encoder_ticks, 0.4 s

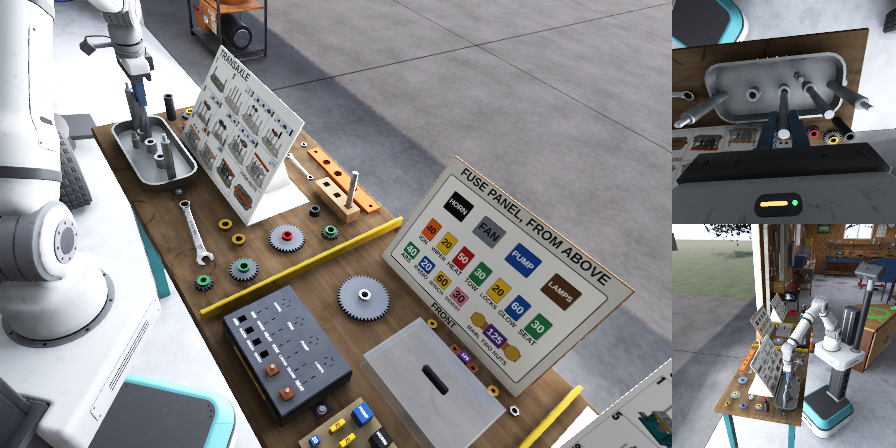R joints -14 36 90 0 53 58, 629 143 173, 0 1 -100, 70 71 0, 15. Torso joints 578. Base. Camera -259 -441 774, 70 2 -71, 16 -98 13
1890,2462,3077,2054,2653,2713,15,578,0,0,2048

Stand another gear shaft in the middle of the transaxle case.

1890,2485,3082,2055,2629,2711,0,578,0,0,2048
